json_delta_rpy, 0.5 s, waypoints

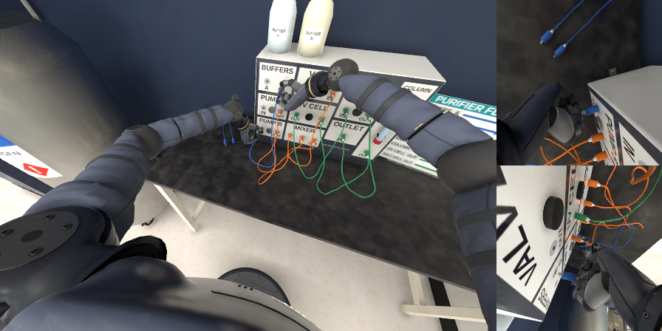R 696 135 318, 40 92 -3, -7 0 -100, 0, tips 16 36 106, 19 52 108, 6 45 63, -10 43 56, -22 42 51. L 706 185 90, 51 -73 -45, 4 -50 86, 0, tips 17 -38 106, 19 -51 108, 6 -45 63, -10 -43 56, -22 -42 51. Base. Head 21 52. Camera 121 27 615, 58 22 -78, 36 -93 0

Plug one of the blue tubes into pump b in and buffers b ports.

{"right": {"position": {"x": 5.5, "y": 3.6, "z": -0.4}, "rotation": {"roll": -0.1, "pitch": 1.5, "yaw": -1.0}, "thumb": {"thumb_x": 2.0, "thumb_y": 7.1, "thumb_z": -3.4}, "index": {"index_x": 1.9, "index_y": -7.9, "index_z": -4.9}, "middle": {"middle_x": 0.0, "middle_y": -0.7, "middle_z": 0.8}, "ring": {"ring_x": -0.5, "ring_y": -0.5, "ring_z": 0.6}, "little": {"little_x": 0.4, "little_y": 0.0, "little_z": -0.1}}, "left": {"position": {"x": -1.0, "y": 0.7, "z": 0.7}, "rotation": {"roll": 0.0, "pitch": 0.0, "yaw": 0.1}, "thumb": {"thumb_x": 2.1, "thumb_y": -7.4, "thumb_z": -3.7}, "index": {"index_x": 2.3, "index_y": 9.0, "index_z": -6.0}, "middle": {"middle_x": 0.0, "middle_y": -0.1, "middle_z": 0.0}, "ring": {"ring_x": -0.5, "ring_y": -0.4, "ring_z": 0.4}, "little": {"little_x": -0.1, "little_y": 0.1, "little_z": 0.7}}, "base": {"forward": 0.1, "left": 0.0, "turn_left": 0.0}}
